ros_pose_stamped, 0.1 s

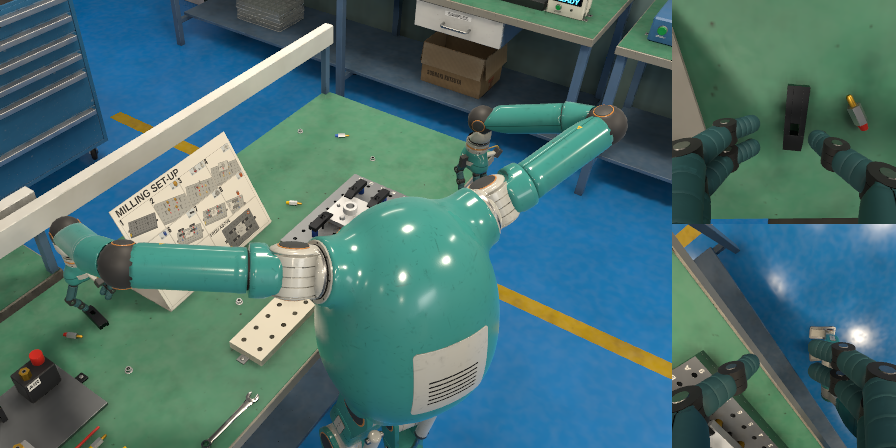R 281 -399 159, 1 1 -100, -100 0 -1, 42, tips 0 -30 146, 12 28 146, -12 29 147. L 428 603 67, 3 -5 -100, -34 94 -5, 41, tips 0 30 145, 12 -29 147, -12 -29 146. Base. Camera -839 592 1311, 67 -35 -66, -45 -89 1
right_pose: {position: {x: 0.2811, y: -0.3990, z: 0.1585}, orientation: {x: -0.706, y: 0.708, z: -0.001, w: 0.008}}
right_gripper: {position: 0.0415}
right_thumb: {thumb_x: 0.0000, thumb_y: -0.0301, thumb_z: 0.1456}
right_index: {index_x: 0.0115, index_y: 0.0284, index_z: 0.1463}
right_middle: {middle_x: -0.0115, middle_y: 0.0287, middle_z: 0.1467}
left_pose: {position: {x: 0.4284, y: 0.6028, z: 0.0666}, orientation: {x: -0.174, y: 0.984, z: -0.026, w: 0.010}}
left_gripper: {position: 0.0413}
left_thumb: {thumb_x: 0.0000, thumb_y: 0.0298, thumb_z: 0.1452}
left_index: {index_x: 0.0115, index_y: -0.0287, index_z: 0.1468}
left_middle: {middle_x: -0.0115, middle_y: -0.0286, middle_z: 0.1465}
base: {forward: 0.0000, left: 0.0000, turn_left: 0.000}

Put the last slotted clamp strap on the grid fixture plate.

right_pose: {position: {x: 0.2811, y: -0.3988, z: 0.1586}, orientation: {x: -0.706, y: 0.708, z: -0.001, w: 0.008}}
right_thumb: {thumb_x: 0.0000, thumb_y: -0.0295, thumb_z: 0.1455}
right_index: {index_x: 0.0115, index_y: 0.0285, index_z: 0.1462}
right_middle: {middle_x: -0.0115, middle_y: 0.0293, middle_z: 0.1466}
left_pose: {position: {x: 0.4282, y: 0.6091, z: 0.0486}, orientation: {x: -0.169, y: 0.985, z: -0.026, w: 0.006}}
left_gripper: {position: 0.0412}
left_thumb: {thumb_x: 0.0000, thumb_y: 0.0291, thumb_z: 0.1450}
left_index: {index_x: 0.0115, index_y: -0.0287, index_z: 0.1467}
left_middle: {middle_x: -0.0115, middle_y: -0.0287, middle_z: 0.1464}
base: {forward: 0.0000, left: -0.0002, turn_left: 0.000}
